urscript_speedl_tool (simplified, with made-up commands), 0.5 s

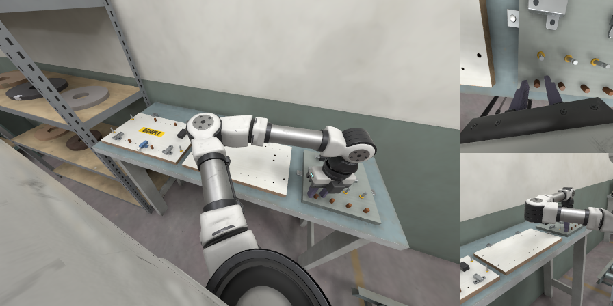R 295 475 270, 0 100 0, 100 0 1, 32. Base. Head 28 46. Camera 493, 0 72 70, 100 0 0

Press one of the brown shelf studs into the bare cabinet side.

speedl(in_tool([0.001, 0.000, 0.004, 0.00, 0.00, 0.00]), a=5)
rq_move(255)
set_base([0.000, 0.000, 0.000])
set_head([0.00, 0.00])
